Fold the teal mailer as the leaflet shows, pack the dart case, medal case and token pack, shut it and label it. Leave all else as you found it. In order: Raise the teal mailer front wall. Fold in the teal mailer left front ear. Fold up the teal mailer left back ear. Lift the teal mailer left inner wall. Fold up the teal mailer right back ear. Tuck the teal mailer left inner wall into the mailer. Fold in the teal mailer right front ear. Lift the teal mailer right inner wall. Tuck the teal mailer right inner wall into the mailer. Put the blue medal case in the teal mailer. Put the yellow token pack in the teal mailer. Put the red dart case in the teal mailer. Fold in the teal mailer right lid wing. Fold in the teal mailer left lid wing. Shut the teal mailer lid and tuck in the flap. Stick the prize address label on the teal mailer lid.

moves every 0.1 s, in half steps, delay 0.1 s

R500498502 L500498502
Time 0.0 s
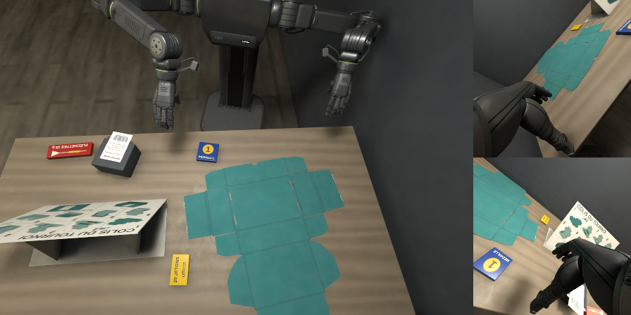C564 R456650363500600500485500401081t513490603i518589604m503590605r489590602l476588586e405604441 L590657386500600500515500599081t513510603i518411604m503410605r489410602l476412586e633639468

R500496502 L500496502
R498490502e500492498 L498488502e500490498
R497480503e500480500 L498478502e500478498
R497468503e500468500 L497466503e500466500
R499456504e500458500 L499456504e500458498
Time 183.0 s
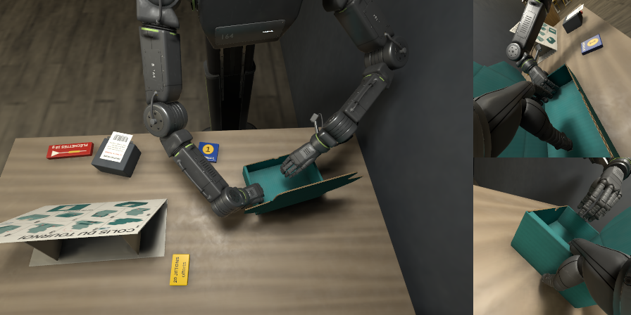C564 R522697312504599513590491543010t514528604i518551605m503549604r490548601l476549592e456631346 L559670333499600499584501555077t512506604i517416605m503416605r489415602l477419589e624615402

Rt500499500i500503500m500504500r500503500l500503500 L570470555502456511500
R493526503t500498500i500504500m500505500r500504500l500504500 L574478560502454511500
R491530502t499491501i500508501m500508501r500509501l501509500 L576480561502452511500
R491534502t499490500i500506500r500508501l500508500 L574480560502454509500
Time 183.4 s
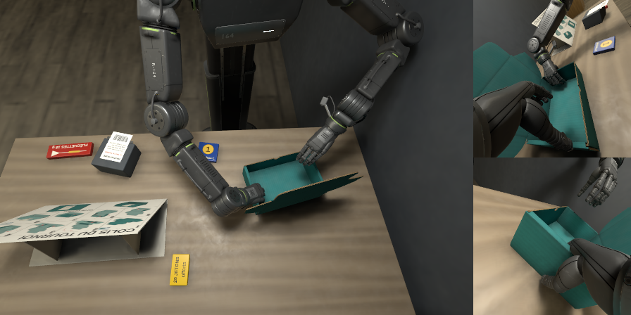C564 R523697312504599512590491543022t513522604i518557605m503557604r490555601l476557592e457631346 L573665345493600498563506578077t512506604i517416605m503416605r489415602l477419589e632605418

Rt499493500i500504500r500506501l501507500 L575480558500454508500
Rt500498500i500501500r499503500 L570480553500456508500
Rt500501500 L547488535501470506500
L523494516
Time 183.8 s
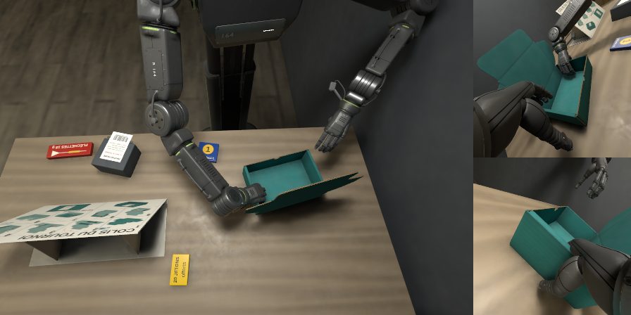C564 R523698312505599511590491543029t513518604i518560605m503559605r489560602l477561592e457631346 L584661354489599496543509590077t512506604i517416605m503416605r489415602l477419589e636590431

hold
hold
hold
hold
hold
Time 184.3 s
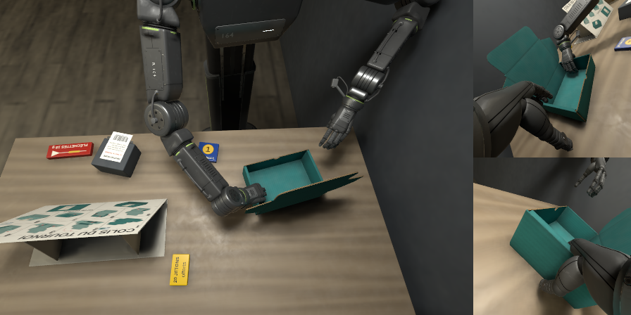C564 R523698311505599511590491543028t513519604i518560605m503559605r489560602l477561592e457631346 L584661354488599496543509590077t512506604i517416605m503416605r489415602l477419589e637588432

L497504493
L498504489
L498504489
hold
hold
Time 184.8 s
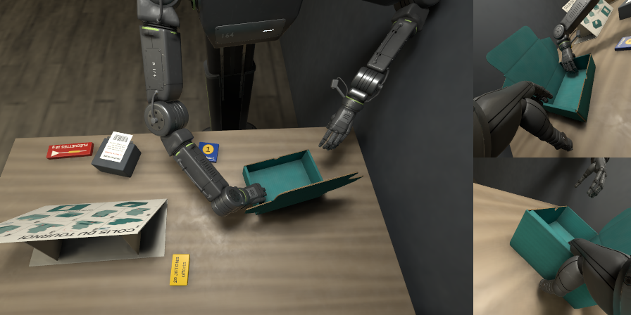C564 R523698311505599511590491543028t513519604i518560605m503559605r489560602l477561592e457631346 L584661354488599496543509590077t512506604i517416605m503416605r489415602l477419589e636589432

hold
R489528504r500498500l500498500
R489524504t500506499i500497500m500499500r500495500l500495500
R489520504t500502500i500498500m500498500r500499500l500499500
R491516504t500504500i500495500m500496500r500496500l500495500
R491512504t500503500i500495500m500496500r500496500l500496500
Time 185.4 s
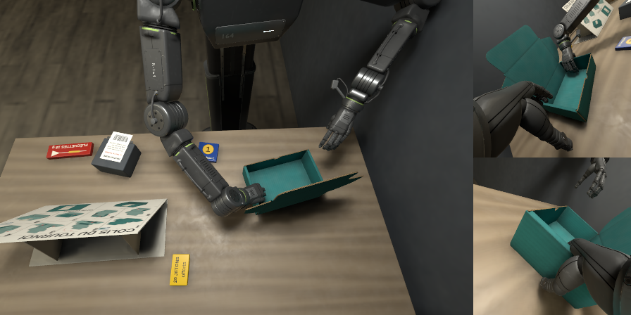C564 R522697312504599512590491543023t513522604i518557605m503557605r489557602l477558592e456631346 L584662353488599496543509590077t512506604i517416605m503416605r489415602l477419589e636589432

R491510502t500503500m500496500l500495500
R491510502t500503500i500495500m500496500r500496500l500494500
R493510503t500503500i500495500m500496500r500496500l500494500
Rt500503500i500495500m500495500r500496500l500494500
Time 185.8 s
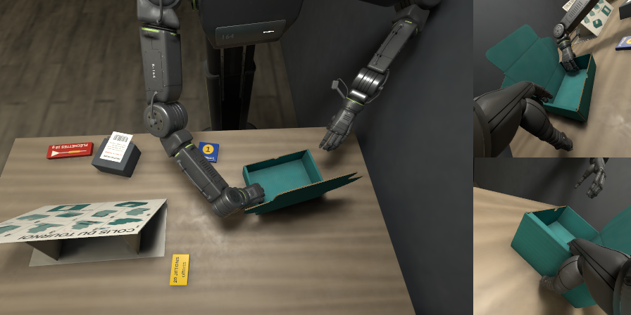C564 R522697312503599514590491543013t513526604i518551605m503552605r489551602l476551592e456631345 L584662353488599496543508590077t512506604i517416605m503416605r489415602l477419589e636589432

Rt500503500i500495500m500495500r500496500l501494500
Rt499503500i500499500m500495500r500496500l501495499
Rt499499500m500495500r500496500
Rm500495500r500495500
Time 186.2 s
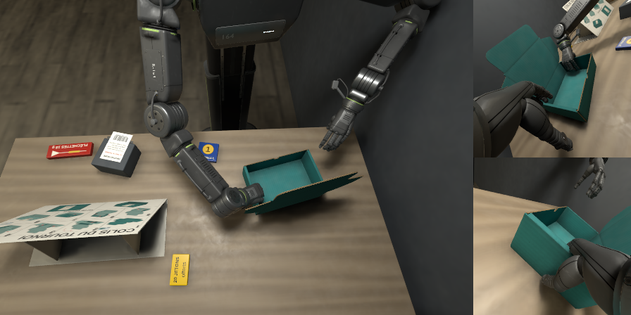C564 R522697312503599514590491543009t513527604i518549606m503547606r489546602l477544591e456631345 L584662353488599496543508590077t512506604i517416605m503416605r489415602l477419589e636589432

Rt500505499i500495499m500499500r500495500l500499500
Rt501516495i499490497m501497498
Rt503525490i499486494m501495496r501496499
Rt503526489i499486494m501493496r501495498
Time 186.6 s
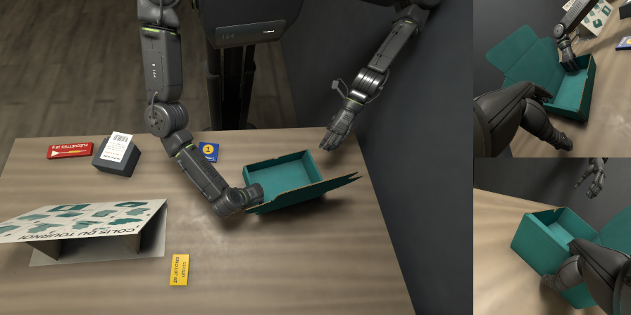C564 R522697312503599515590491543004t513529604i518547605m504545605r489543603l477543591e456631345 L584662353488599496543508590077t512506604i517416605m503416605r489415602l477419589e636589432

Rt503525489i499486494l500499500
hold
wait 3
R493516503
R493520503
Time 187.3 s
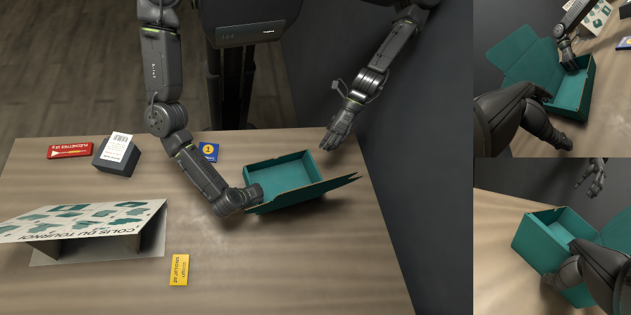C564 R522697312503599514590491543004t513529604i517547605m504545605r489543602l476543591e456631345 L584662353488599496543508590077t512506604i517416605m503416605r489415602l477419589e636589432

R493524503
R493528503
R493528503
R493528503
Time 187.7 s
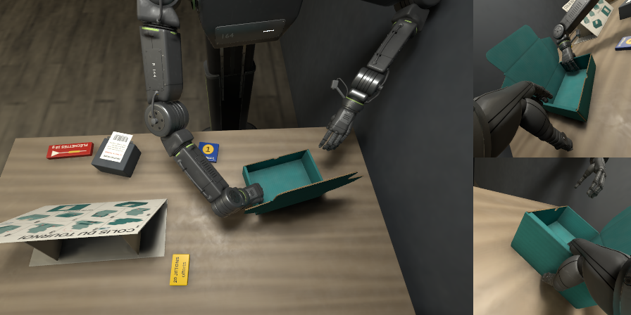C564 R522697312503599513590491543004t514530604i517546605m504545604r489543602l476542591e457631345 L584662353488599496543509590077t512506604i517416605m503416605r489415602l477419589e636589432

hold
hold
R493528503508502502500 L499502496
hold
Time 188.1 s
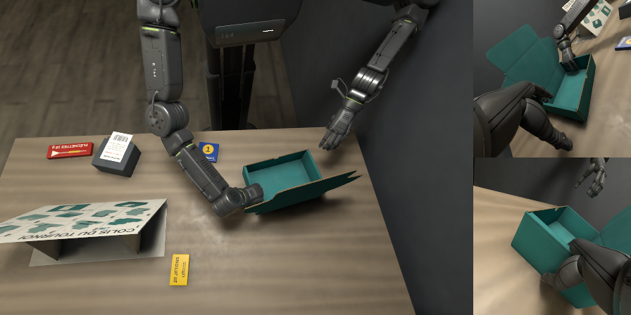C564 R522697312504599513590491543003t514530604i517546605m504545604r489543602l476542591e457631345 L584662353488599496543509590077t512506604i517416605m503416605r489415602l477419589e636589432

Rt501519492i499489496m500496498r501497499
Rt500507498i500496499m500499499r500499500
Rt500499500i500501500m500501500r500501500l500501500
Rt500499500l500502500
Rt500499500i500502500m500502500r500503500l500503500
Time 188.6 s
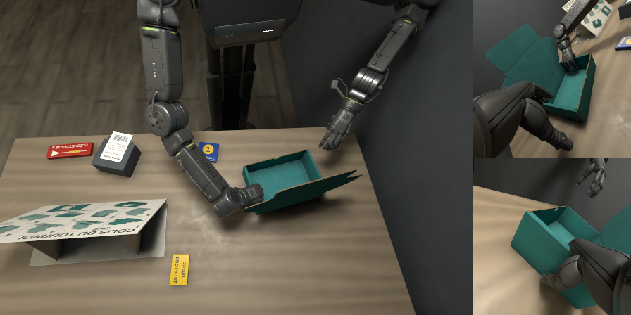C564 R523698312504599513590491543007t514527604i517547605m504546604r489543603l476543591e457631345 L584662353488599496543509590077t512506604i517416605m503416605r489415602l477419589e636589432

Rt500499500i500503500m500503500r500503500l500503500
Rt499496500i500507500m500508501r500507500l499506500
Rt499492500i500509500m500510501r500510500l500511500
Rr501508499l502510500
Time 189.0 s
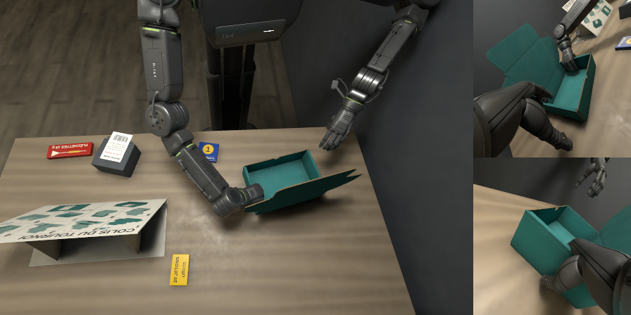C564 R523698312504599513590491543018t514523604i517554605m504553605r489550602l475550591e457631346 L584662353488599496543509590077t512506604i517416605m503416605r489415602l477419589e636589432

Rt499498500r501508500l502509500
Rl501506500
hold
hold
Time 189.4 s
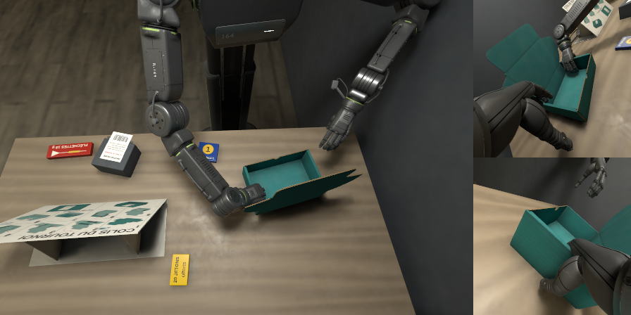C564 R523698312504599513590491543024t513521604i517558605m504557605r490558602l476559591e457631346 L584662353488599496543509590077t512506604i517416605m503416605r489415602l477419589e636589432

hold
Rt500499500i500501500m500502500r500501500l501501500
hold
R491526502
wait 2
R489528504
hold
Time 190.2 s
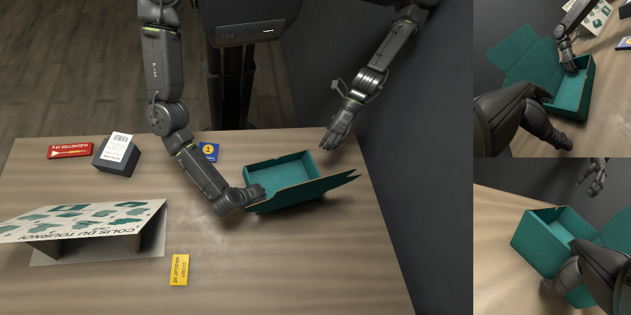C564 R523698312505599512590491543026t513520604i517558605m504559605r490559602l477560591e457631346 L584662353488599496543509590077t512506604i517416605m503416605r489415602l477419589e636589431

hold
R491508502509504504500t500498500i500502500m500502500r500503500l500503500
R493486503509510504500t500497500i500503500
R495454503504512501500t500496500i500504500m500504500r500504500l500505500e457496500
R497420505497514497500t500498500i500502500m500502500r500502500l500502500
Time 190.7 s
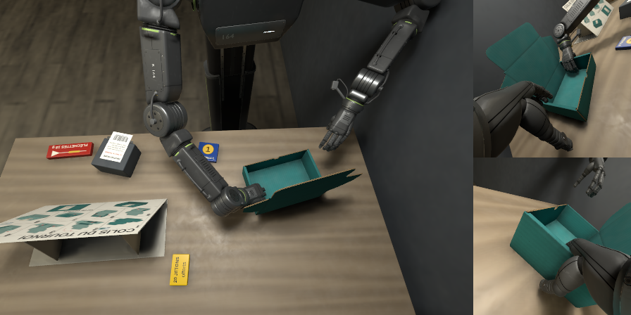C564 R522696311504599514592491539031t512518604i517561606m504561605r490562602l477563592e454632346 L584662352488599496543508590077t512506604i517416605m503416605r489415602l477419589e636590432

R493394513487514495500t500496500i500504500m500504500r500504500l500504500
R487390520481514494500t500498500i500502500m500502500r500502500l500502500
R479412528484514496500t500494500i500505500m500505500r500505500l501504500
R470444534490514498500t500498500i500502500m500502500r500502500l500502500
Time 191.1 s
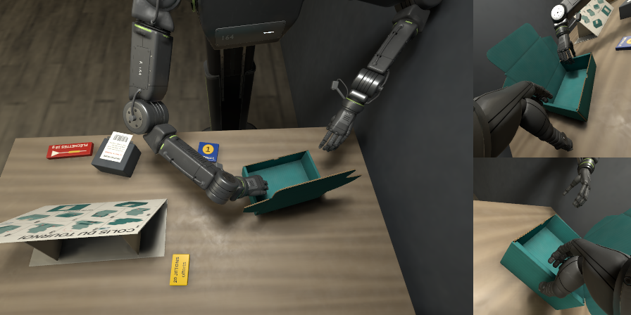C564 R521678314507600504595492532038t512514604i517565606m504565606r490565602l477567592e439630348 L584662353488599496543508590077t512506604i517416605m503416605r489415602l477419589e636589432

R460472542498514500500t500494500i500506500m500506500r500506500l501504500
R450488548500516502500t500498500i500502500m500501500r500502500l500502500
R446494555502516502500t500493500i500507500m500506500r500507500l500507500
R446498557500516502500t500498500i500502500m500502500r500502500l500502500
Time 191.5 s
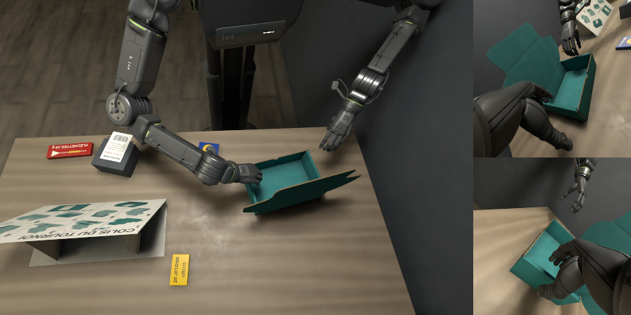C564 R512675322506600501597494521050t512508604i517571606m504570606r490572603l477574592e427629354 L584662353488599496543508590077t512506604i517416605m503416605r489415602l477419589e636589432

R446498557500516502500t500493500i500506500m500507500r500506500l500506499
R446498555500514502500t500498500i500502500m500502500r500502500l500501500
R446498555502514502500t500493500i500507500m500507500r500507500l500506498
R446500555502514502500t501497500i500502500m500502500r500502500l500502499
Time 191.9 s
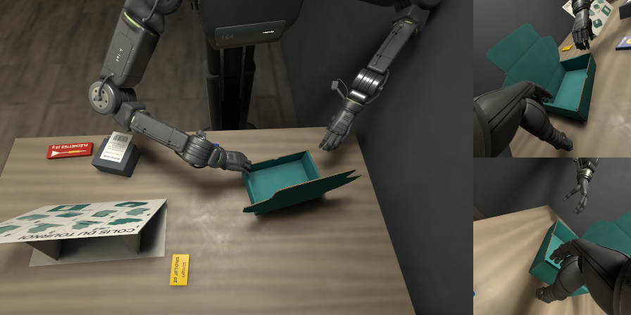C564 R504674331505600500599495514058t512504604i518575606m504575606r490575603l477577591e415626362 L584662353488599496543508590077t512506604i517416605m503416605r489415602l477419589e636589432

R446500555502516502500t501493500i500507500m500507500r500507499l500506498
R446498555500516502500t500497500i500503500m500503500r500503499l500504499
R446498557500516502500t500493500i500507500m500507500r500507500l499507497
R448498558502516502500t500497500i500502500m500503500r500503500l500504498
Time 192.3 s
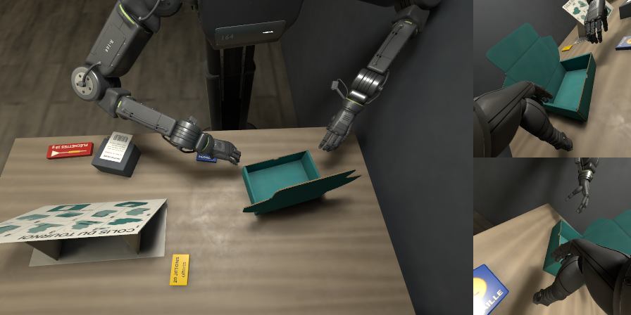C564 R495674340504600500600496504071t513498605i518582606m504581606r490581602l477581589e404621370 L584662353488599496543508590077t512506604i517416605m503416605r489415602l477419589e636589432

R448498556501516504500t500494499i500505499m500506499r500506500l500505497
R448500556501516504500r500503500
R451504552499514504500t500494499i500506499m500506500r500505500l500504498
R454514547500514502500m500504500r500504500l500502499
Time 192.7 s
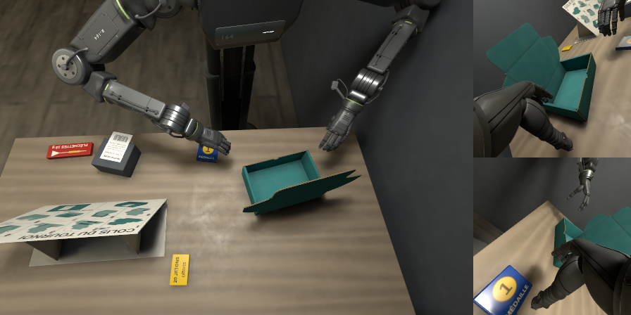C564 R486674349502600500600498494081t512492604i518587605m503587605r489587602l477586587e396612376 L584662353488599496543508590077t512506604i517416605m503416605r489415602l477419589e636589432

R465546535
R478574524l500501500
R489566512
hold
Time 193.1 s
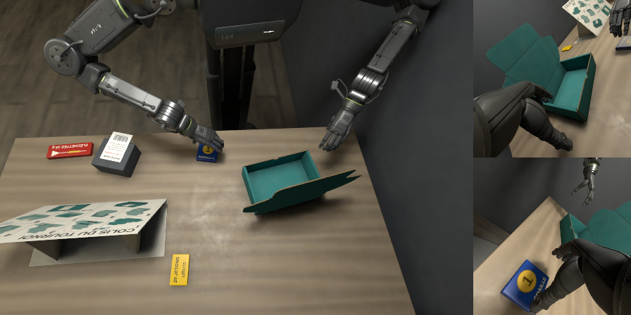C564 R481684354502600500599498490081t512489603i518587605m503589605r489590602l477588586e394612381 L584662353488599496543508590077t512506604i517416605m503416605r489415602l477419589e636589432

R499510504
hold
hold
hold
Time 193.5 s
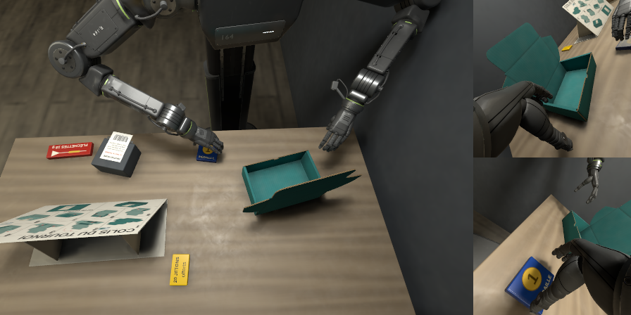C564 R481685354502600500600498490081t512489603i518587605m503589605r489590602l477586587e395612381 L584662353488599496543508590077t512506604i517416605m503416605r489415602l477419589e636589432

hold
R498498502
R495498503
hold
hold
